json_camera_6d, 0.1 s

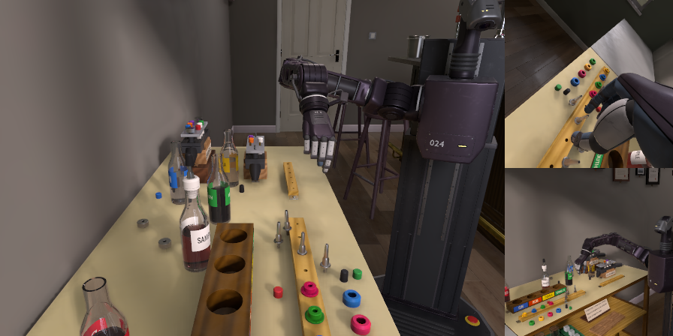R 154 -7 764, 1 94 34, 5 34 -94, 17, tips 12 19 104, 13 61 105, 5 36 62, -8 34 55, -18 33 50. Base. Camera 1245, -1 -94 -35
{"arm": {"position": [0.154, -0.007, 0.764], "rotation": [0.999, -0.029, 0.046, 0.053, 0.335, -0.941], "gripper": 0.017, "thumb": [0.012, 0.019, 0.104], "index": [0.013, 0.061, 0.105], "middle": [0.005, 0.036, 0.062], "ring": [-0.008, 0.034, 0.055], "little": [-0.018, 0.033, 0.050]}, "base": [0.000, 0.000, 0.000]}

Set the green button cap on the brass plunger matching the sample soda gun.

{"arm": {"position": [0.154, -0.007, 0.765], "rotation": [0.999, -0.028, 0.046, 0.053, 0.334, -0.941], "gripper": 0.017, "thumb": [0.012, 0.019, 0.104], "index": [0.013, 0.061, 0.105], "middle": [0.005, 0.036, 0.063], "ring": [-0.008, 0.034, 0.055], "little": [-0.018, 0.033, 0.050]}, "base": [0.001, 0.000, 0.068]}
